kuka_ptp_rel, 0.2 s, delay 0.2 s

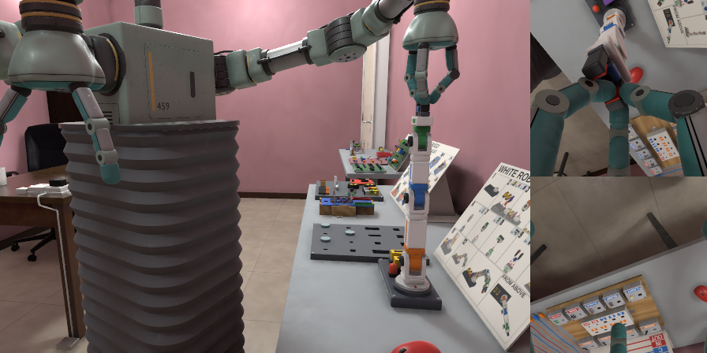R joints 101 80 -85 129 -123 126 126, 328 -381 349, 0 0 -100, 49 87 0, 142, tips 0 -82 147, 71 41 147, -71 41 147. L joints 100 18 -78 57 142 -140 -61, 616 159 429, 1 2 -100, 90 45 2, 7, tips 0 10 145, 11 -5 145, -11 -6 145. Torso joints 423. Base. Camera 763 -602 413, -56 81 -18, 82 57 -2

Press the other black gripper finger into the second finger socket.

R: PTP_REL {A1 0.05, A2 0.26, A3 0.05, A4 0.23, A5 0.05, A6 0.00, A7 -0.02}
L: PTP_REL {A1 0.78, A2 -0.11, A3 -0.38, A4 -0.21, A5 0.94, A6 -0.44, A7 0.35}
L: GRIP(8.9)
